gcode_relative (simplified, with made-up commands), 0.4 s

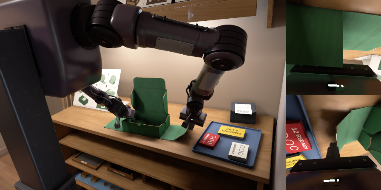R 468 -308 847, 42 24 -88, -2 97 25, 0. L 488 50 827, 70 3 -72, -4 100 0, 2. Base. Camera -371 -579 1368, 79 50 -35, 49 -86 -12

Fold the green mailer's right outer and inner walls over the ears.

T1 G91 G1 X-1.3 Y15.4 Z27.8 A14.5 B-2.1 C-1.5 S5.0
T2 G91 G1 X0.0 Y0.0 Z0.0 A0.0 B0.0 C0.0 S0.1
